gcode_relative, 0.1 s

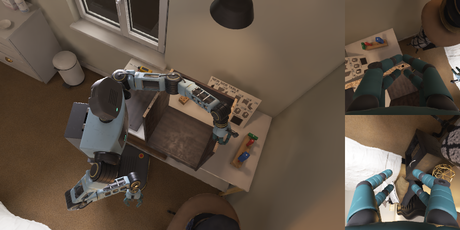R 181 -333 938, 0 -50 -87, 100 0 0, 40, tips 19 -28 131, 19 28 131, -19 28 131, -19 -28 131. L 621 -20 1377, 30 -27 -91, -67 -74 0, 0, tips 19 6 130, 19 -7 130, -19 -11 131, -19 10 131. Base. Camera 304 -388 2448, 4 41 -91, 99 8 8

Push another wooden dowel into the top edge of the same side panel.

T1 G91 G1 X0.0 Y0.0 Z0.0 A0.0 B0.0 C0.0 S39.8
